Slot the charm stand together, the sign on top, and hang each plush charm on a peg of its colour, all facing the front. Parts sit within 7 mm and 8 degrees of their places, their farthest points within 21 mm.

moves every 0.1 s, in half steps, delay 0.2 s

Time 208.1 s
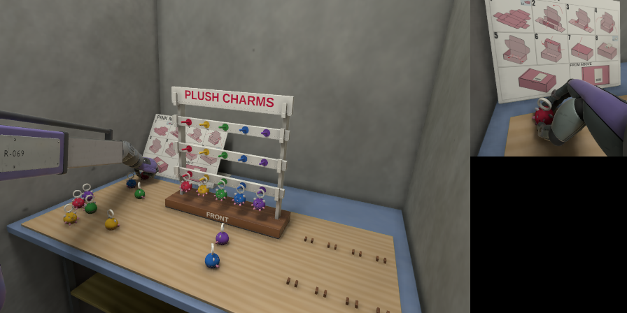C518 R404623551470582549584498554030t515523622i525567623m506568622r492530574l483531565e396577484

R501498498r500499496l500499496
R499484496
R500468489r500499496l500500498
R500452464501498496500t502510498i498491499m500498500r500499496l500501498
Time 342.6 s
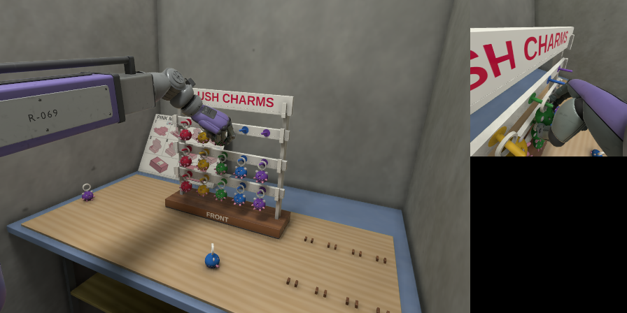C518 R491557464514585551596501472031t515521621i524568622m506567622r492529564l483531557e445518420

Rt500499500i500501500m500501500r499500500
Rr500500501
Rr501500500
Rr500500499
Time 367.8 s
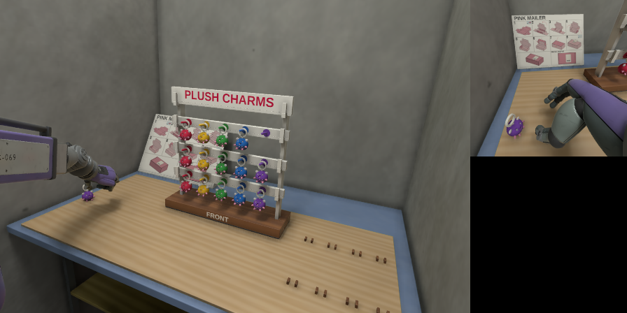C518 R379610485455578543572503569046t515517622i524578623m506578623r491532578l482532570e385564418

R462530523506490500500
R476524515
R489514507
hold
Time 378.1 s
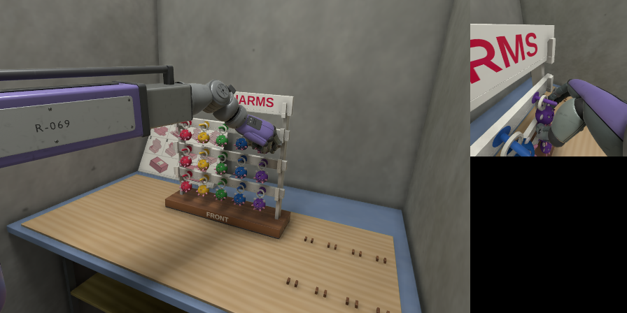C518 R522558450517579558596499472040t515520622i524575623m507576623r492530572l482531565e470522407

Rr499501503l500501502
Rt500498500i500502500m500502500l500500502
hold
Rm500501500r500500501
Rl501500501
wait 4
R498498499
hold
hold
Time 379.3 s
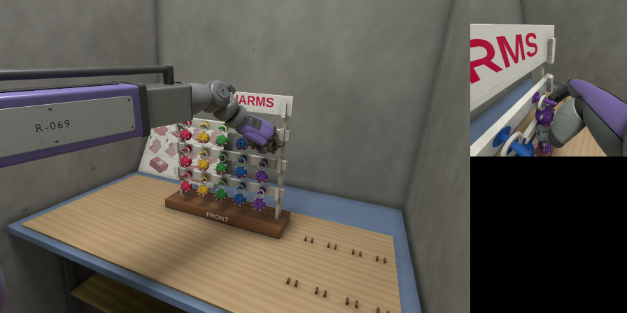C518 R522558450517579558596499472045t515518622i523577623m507578623r491531579l482532570e470522407

hold
R493496483t500499500i500501500m500501499
R484496467502500501500m500501499
R466490458506498500500m500501500
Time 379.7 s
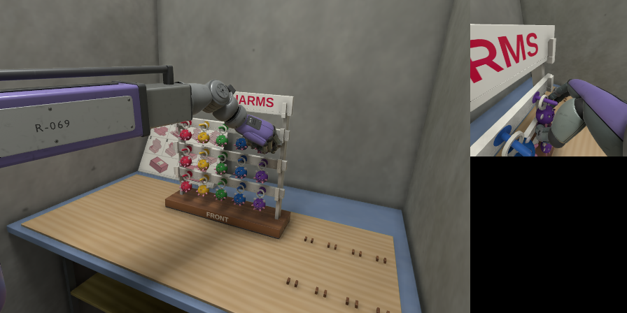C518 R522558450517579558596499472045t515518622i523577623m507578623r491531579l482532570e469522407

R449480463513498500500
R431464491516500502500
R419448520517500500500
R415438538513502498500
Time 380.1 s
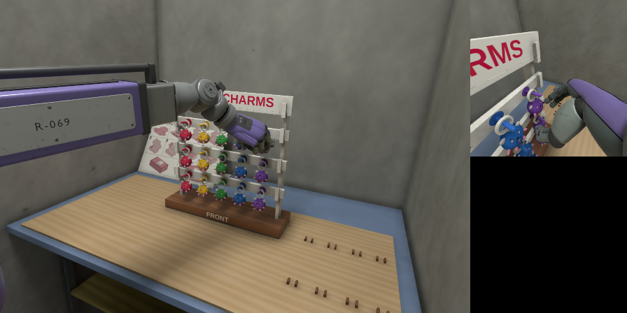C518 R513555443517575563596501473046t515517621i523578623m507579623r491531579l482532570e463521398

R417434543509504499500
R420430546504506499500
R422430547501506498500
R432434542499506497500
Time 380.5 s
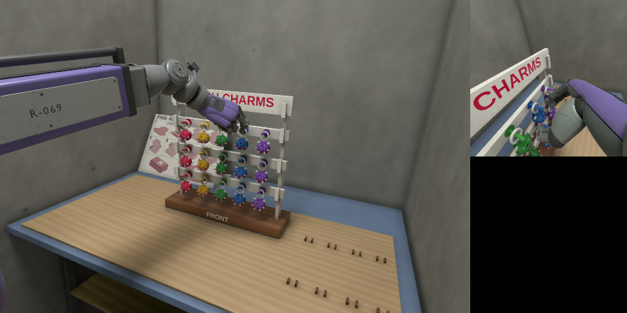C518 R496542452519570569596503471046t515517622i523578623m507579623r491531579l482532570e448513401

R444442538497506497500
R471464534
R496484530498502499500
R510494527
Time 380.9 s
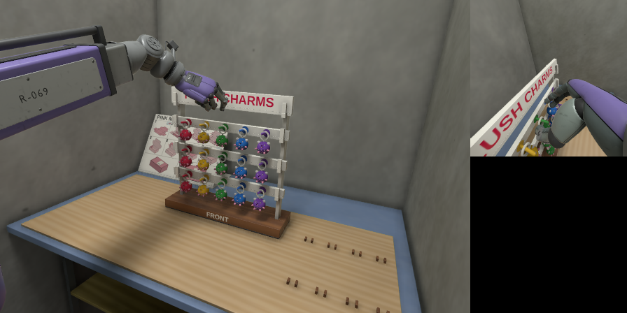C518 R482528462524571567594500466046t515517622i523578623m507579623r491531579l482532570e434501413

R511498523
R508498513
hold
hold
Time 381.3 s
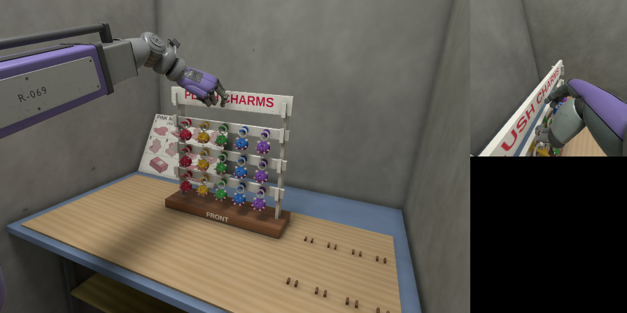C518 R484528467524571566594500465046t515517622i523578623m507579623r491531579l482532570e435501417

hold
hold
R502500501
R503498503
R503498503
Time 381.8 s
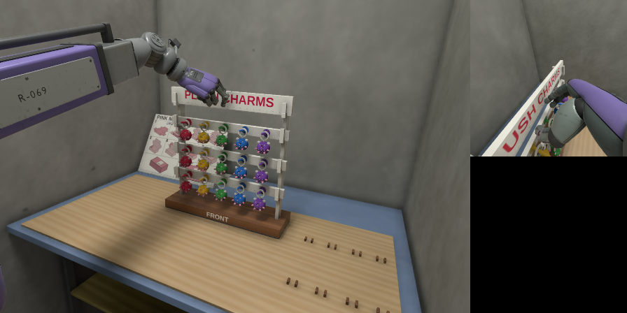C518 R484528467524571566594500465046t515517622i523578623m507579623r491531579l482532570e436501418

R503498503
R503498503
R503498503
hold
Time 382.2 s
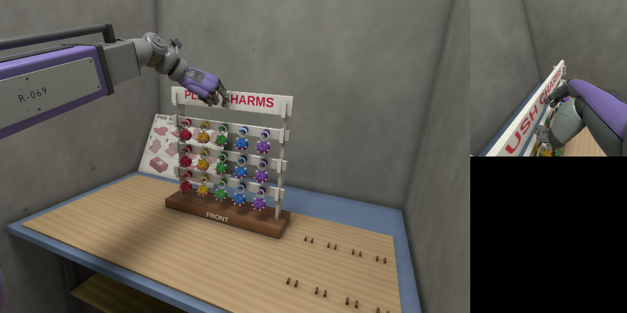C518 R485528468524571566594500465046t515517622i523578623m507579623r491531579l482532570e436501419

R502498501
R502498501
R502498501
R504498501
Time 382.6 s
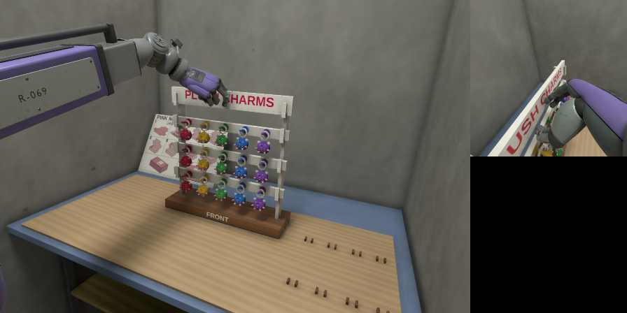C518 R485528469524571566594500465046t515517622i523578623m507579623r491531579l482532570e436500420

R503498503
R502498505
R502498505i501501500
R505498504
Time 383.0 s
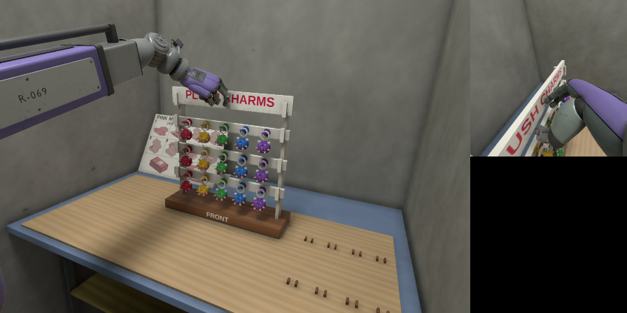C518 R485528470524571566594500465046t515517622i523578623m507579623r491531579l482532570e437500421

R505498504
R504498506
R504498506
R504498506
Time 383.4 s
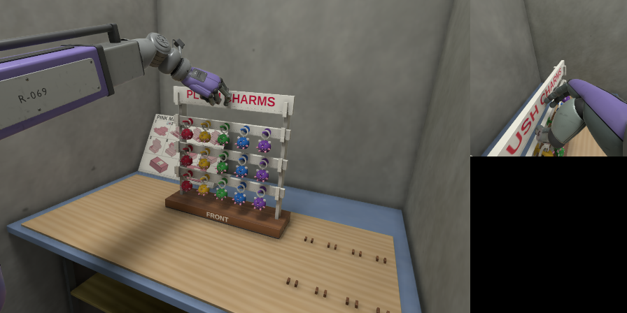C518 R486528471524571566594500465047t515517621i524579623m507579623r491531579l482532570e437500423

R505498504i500500501
R505498504
R503498503
R502500505
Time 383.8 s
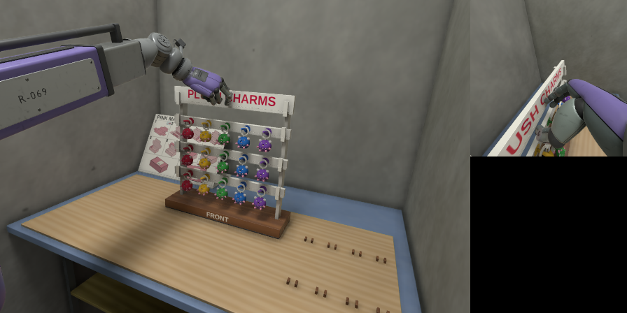C518 R487527472525571566594500465046t515517621i523578624m507579623r491531579l482532570e438500424

hold
R503500503i501502499
Ri502502499
hold
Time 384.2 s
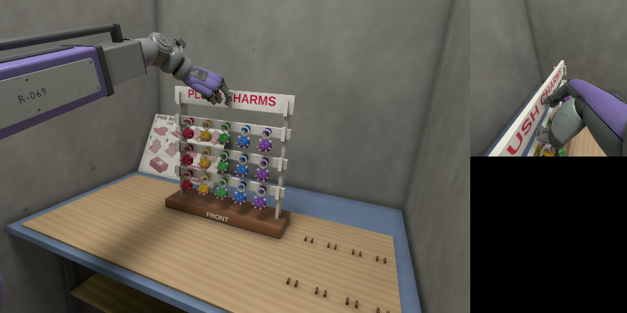C518 R487527473525571566594500465046t515517621i523578624m507579623r491531579l482532570e438500424

R502500501
R501500498
R501500496
R499500496
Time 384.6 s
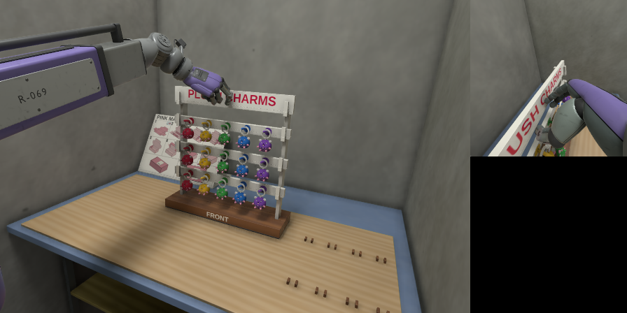C518 R487527473525571566594500465046t515517621i523578623m507579623r491531579l482532570e438500424

R499500496
R498500493
R498498493i501501500
R499498491
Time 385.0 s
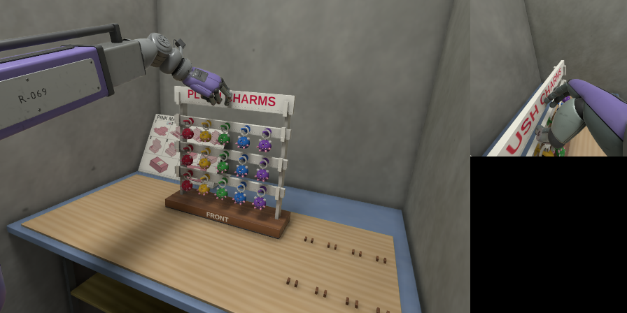C518 R486528472525571566594500465047t515517621i524579623m507579623r491531579l482532570e438500424

R499500491
R498500493
R498498495
R498498493i499500500
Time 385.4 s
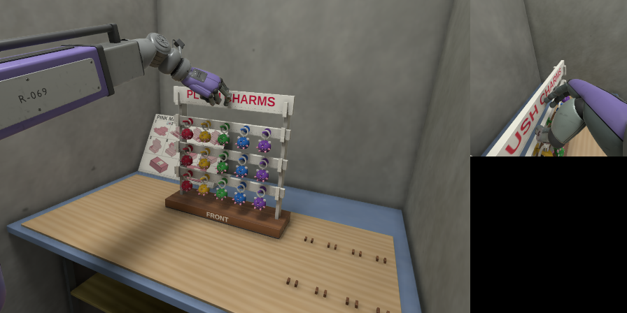C518 R486528471524571566594500465047t515517621i525579623m507579623r491531579l482532570e437500422

hold
hold
R499498496i500499501
hold
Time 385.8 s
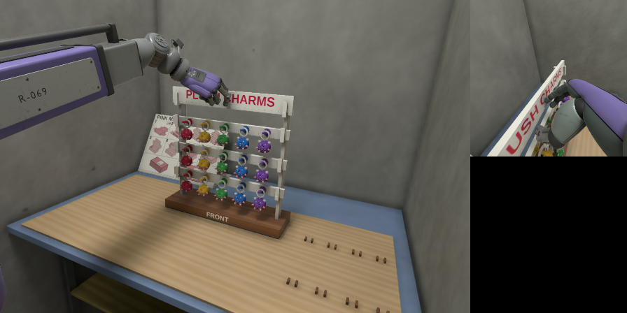C518 R485528470524571566594500465047t515517621i524579623m507579623r491531579l482532570e437500421

R500500494i500499500
R500500494
hold
R498498495
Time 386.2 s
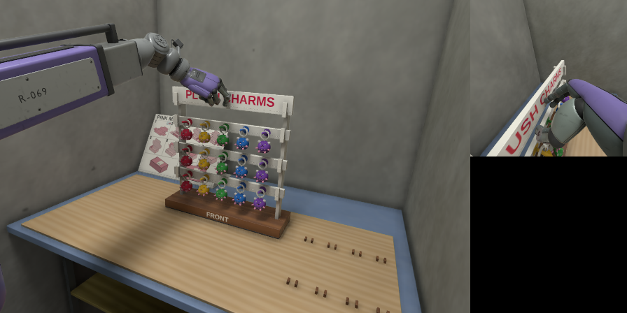C518 R485528469524571566594500465046t515517621i524578623m507579623r491531579l482532570e437501421

R498498493
R499498491
R499498491
R497498490
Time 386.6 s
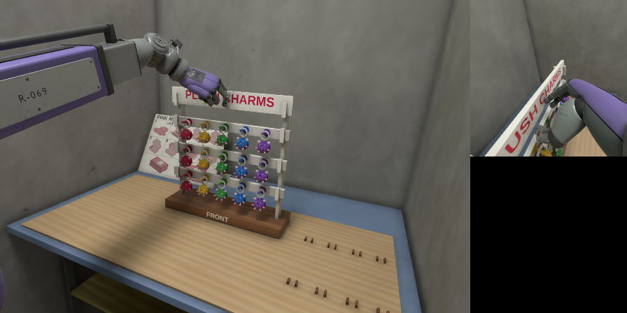C518 R485528469524571566594500465046t515517621i524578623m507579623r491531579l482532570e436501420

R496498488
hold
hold
hold
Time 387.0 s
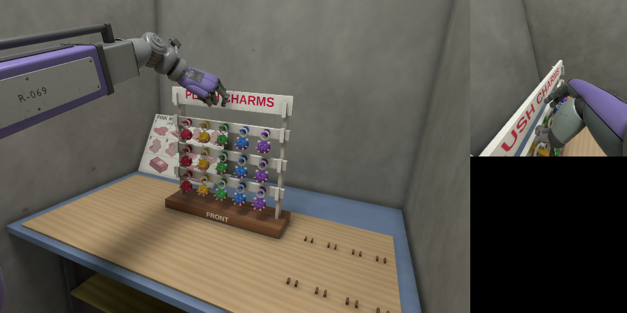C518 R484528467524571566594500465046t515517621i524578623m507579623r491531579l482532570e435501418

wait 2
R493500483
R488506468502500501500
R497534465504504508500
R514566473508508513500
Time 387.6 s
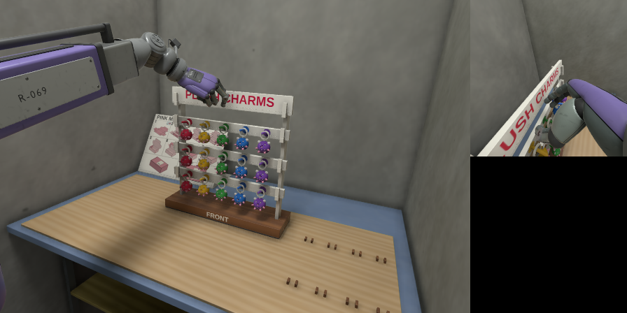C518 R484528466524571566594500465046t515517621i524578623m507579623r491531579l482532570e435501417

R518592479516512514500
R514602479521516512500
R504610482525516507500
R499610485525514502500
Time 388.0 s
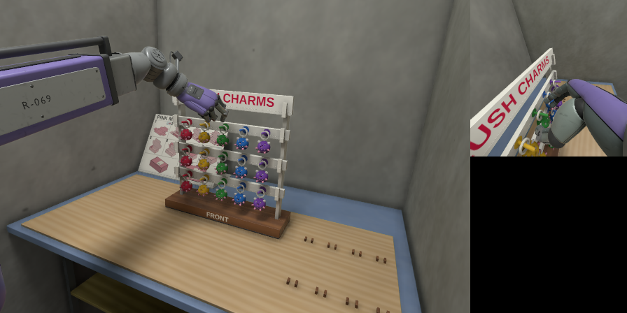C518 R485540460523568570592509461046t515517621i524578623m507579623r491531579l482532570e436510411

R496612488523512502500
R497608490522512499500
R498600495520512498500
R501586503515510499500
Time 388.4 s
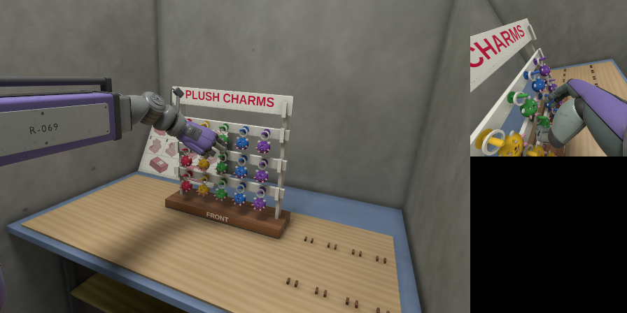C518 R485564458529555578587519454046t515517621i524578623m507579623r491531579l482532570e435532407

R510552514508506501500
R517518523504502501500
R513502517
hold
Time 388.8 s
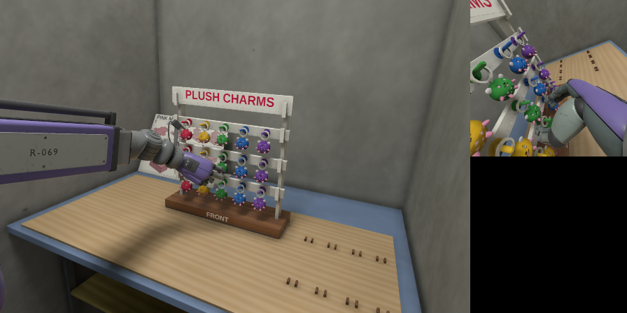C518 R486581459535545582584524451046t515517621i524578623m507579623r491531579l482532570e434549408

hold
hold
hold
R507500509504502499500
R514500520508502496500
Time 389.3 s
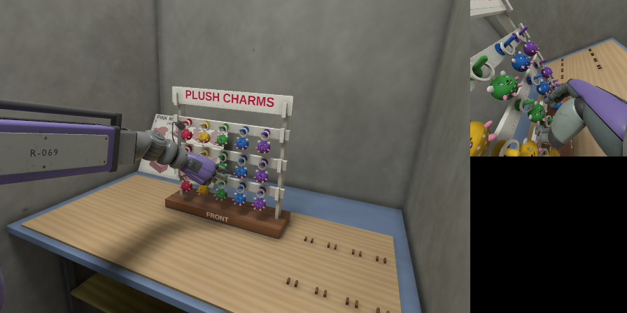C518 R487581462535545582584524451046t515517621i524578623m507579623r491531579l482532570e435550410

R519502524510500495500
R518502521510500495500
R511500512
hold
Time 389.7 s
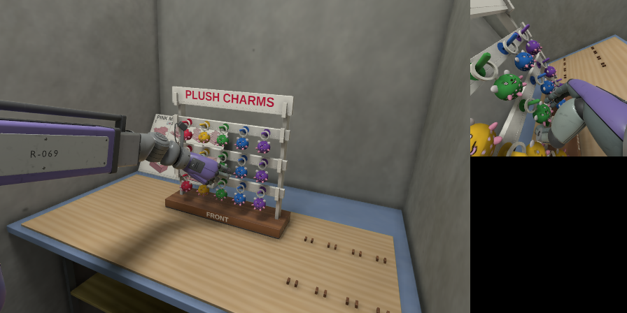C518 R490582465536541584584525452046t515517621i524578623m507579623r491531579l482532570e437552413

hold
Rt500502500i500496500m500496500
Rt500506500i500493500m500493500
Rt500509500i500490500m500490500
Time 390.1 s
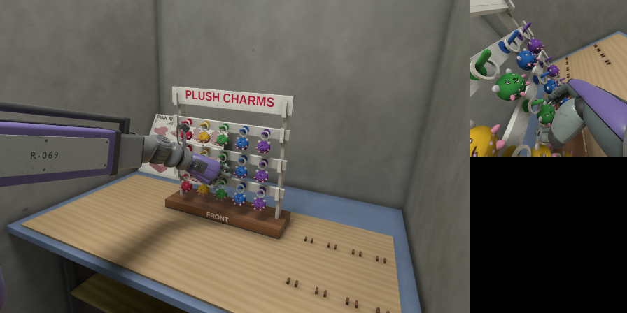C518 R491582467537538585584525452046t515517621i524578623m507578623r491531579l482532570e438553415

Rt500509500i500495500m500495500
Rt500498500i500495500
Rt500502499i499499500m500498499r500500498
Rt500505498i499497499m499496498r500499496l501500497
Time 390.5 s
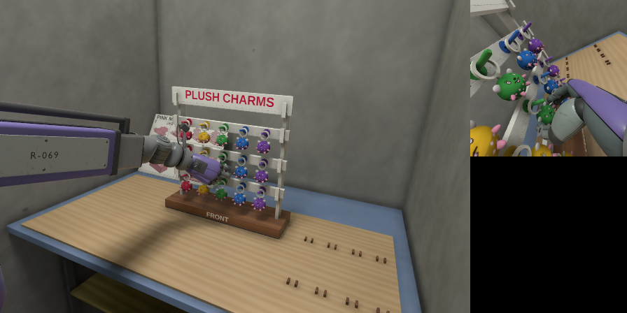C518 R491582467537538585584525452034t515523622i524571623m507572623r491531579l482532570e438553415

Ri499499500m500498499l502499496
Rt500506499i500497499m500497499r500499496
Ri500497500m500497500r500499496l501499496
Rr500499496
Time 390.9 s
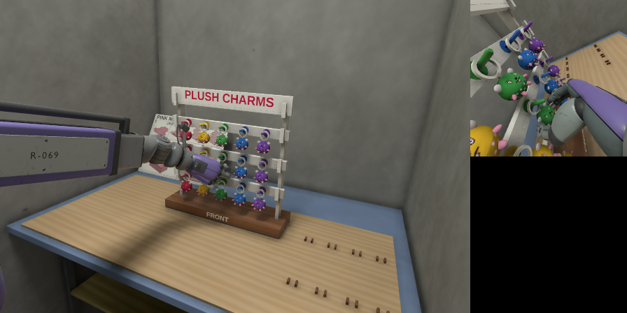C518 R491582467537538585584525452033t515522621i523570623m506571622r491531576l483531567e438553415

Rr500499496
Rr500499496l501500498
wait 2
R501496498
R501494496500496500500
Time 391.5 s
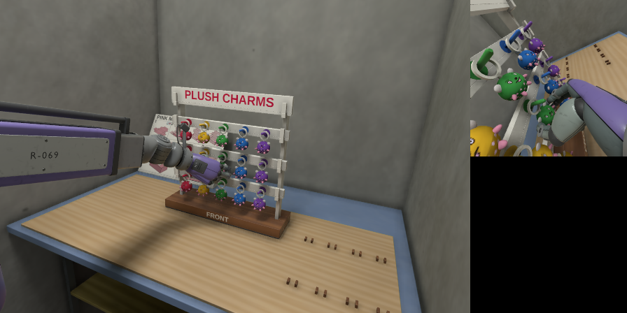C518 R491582467537538585584525452033t515522621i524570623m506571623r491529571l483530562e438553415

R501496496500494500500r500500498
R501498496503494499500
R501498496503494499500
R502498494500494500500
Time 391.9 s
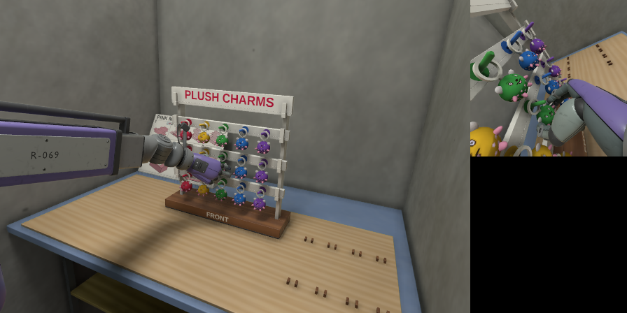C518 R491581467535538586586525455033t515522621i524570623m506571623r492529570l483530562e438553414

R502498494500492500500
R501500496500492500500
R501500496500494500500
R501498496501494498500
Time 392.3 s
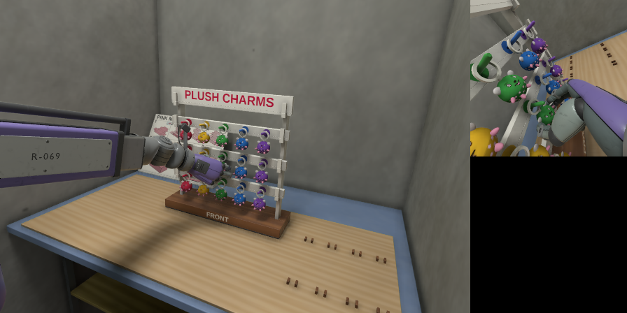C518 R491581466530537588588525460033t515522621i524570623m506571623r492529570l483530562e440553411

R501498496501492498500
R501498496500492500500
R501500496
R501504496500496500500t500504499
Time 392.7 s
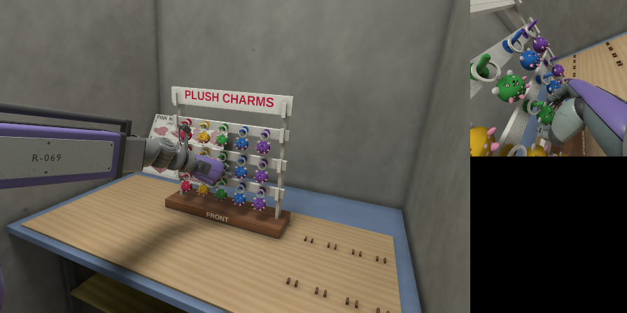C518 R491581466525537589590524464033t515522621i524570623m506571623r492529570l483530562e441553409

Rt500501500i500499500m500499500r500500499
Rt500499500i500501500m500501500r500500501
Rr499500500
Rt500499500i500501500m500501500r500500499
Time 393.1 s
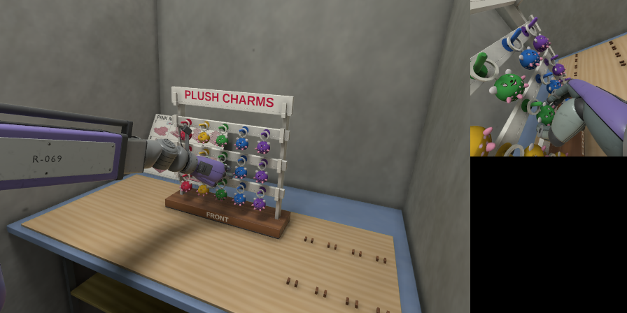C518 R491582466524537590591524466034t515521622i524570623m506571623r492529570l483530562e441554408

Ri500501500m500501500r500500499
Rt500499500i500501500m500502500
Rt500498500i500502500
Rt500499500i500504500m500502500r500501503l500500502
Rt500501500l499501504
Ri500502500l499501505
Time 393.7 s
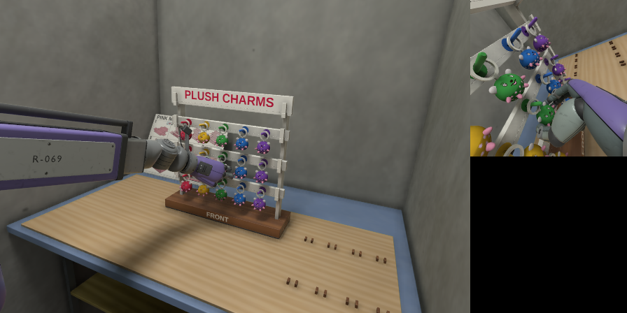C518 R491582466524537590591524466038t515520622i524572623m506573623r492529570l483530562e441554408

Rr500501503l500501505
Rr500501503l500502504
Rr500501503l500501502
Rt500499501i500501500m500501500r499501502l500501502
Rm500502500l500500502
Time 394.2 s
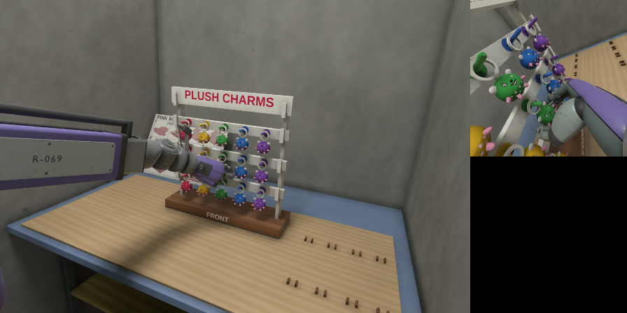C518 R491582466524537590591524466039t515521622i524575623m506574623r492531576l482532568e441554408

Rt500499500
hold
Rl500500501
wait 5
Rt500499500
Rt500498500i500502499m500501499
hold
Ri500501500m500501500
hold
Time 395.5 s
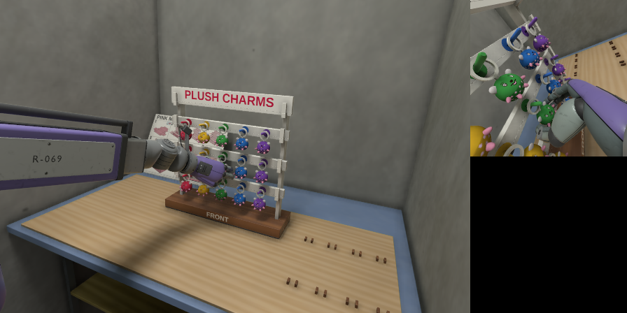C518 R491582466524537590591524466044t515518622i524577623m506577623r491532578l481532570e441554408

hold
R497498484t500497500i500503500m500503500
R487498470t500499500i500501500m500501500
R467498461498502499500
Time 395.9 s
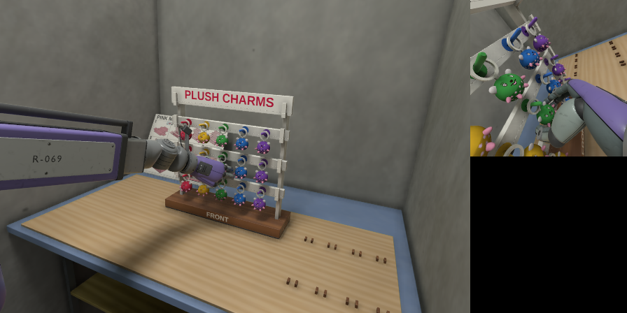C518 R491582466524537590591524466045t515518622i524577623m506578623r491532578l481532570e441554408

R445498464494506498500
R422496492488510498500
R408494525484514497500
R402494544482516496500
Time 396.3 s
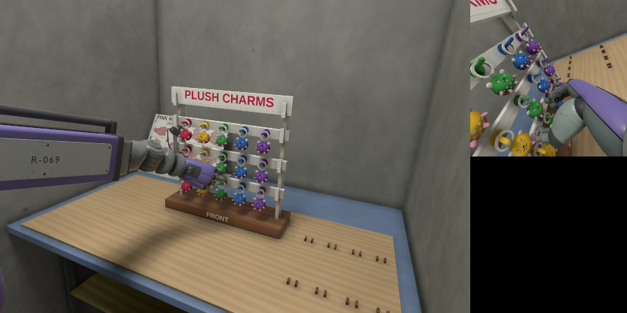C518 R480582459528541587590521461047t515517622i524578623m506579623r491532578l481532570e430552403

R400496548482514498500
R409496548484514498500
R426496546486512497500
R461498544492508499500
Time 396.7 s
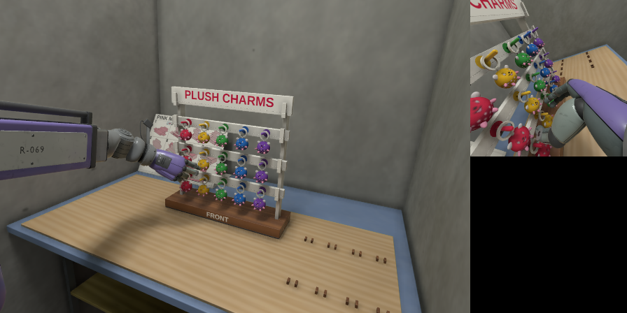C518 R463582467537550579586515451047t515517622i524578623m506579623r491532578l481532570e416550414

R493498538496502501500
R507498522
R504498506500500500500
hold
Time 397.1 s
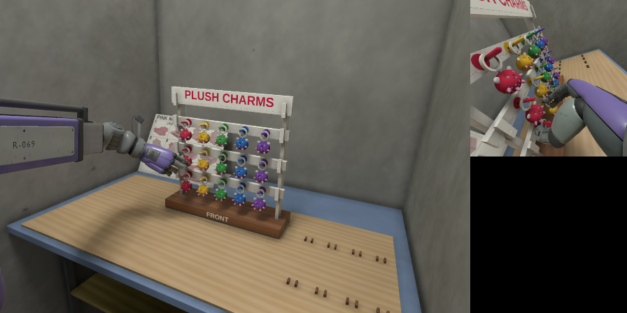C518 R456582476541554574583511446047t515517622i524578623m506579623r491532578l481532570e408550427

hold
hold
R503498499
hold
R504498499
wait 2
